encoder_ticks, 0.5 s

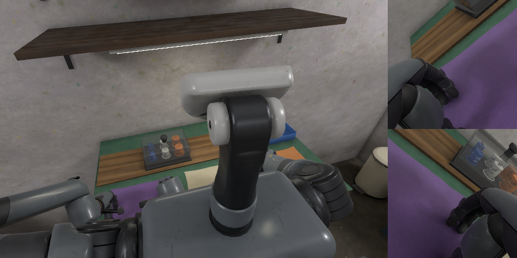R joints 53 21 -86 122 15 -104 105, 376 101 16, 1 2 -100, 100 0 1, 46, tips 17 16 123, 26 78 125, 6 78 124, -13 40 67. L joints 35 117 -64 140 -140 32 -105, 375 305 17, 2 0 -100, -100 0 -2, 45, tips 16 -16 123, 26 -78 125, 6 -78 125, -13 -40 67. Torso joints 587. Base. Camera -110 88 715, 78 -18 -61, -25 -97 -4
2650,2286,1071,3439,2221,860,3237,46,17,16,123,26,78,125,6,78,124,-13,40,67,2451,3376,1322,3642,457,2411,853,45,16,-16,123,26,-78,125,6,-78,125,-13,-40,67,587,0,0,2048

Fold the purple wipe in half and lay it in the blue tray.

2650,2286,1069,3438,2219,859,3237,24,18,33,121,25,70,124,6,70,123,-13,40,64,2451,3376,1321,3644,448,2410,862,27,18,-30,122,25,-71,124,6,-70,123,-13,-40,64,586,0,0,2048
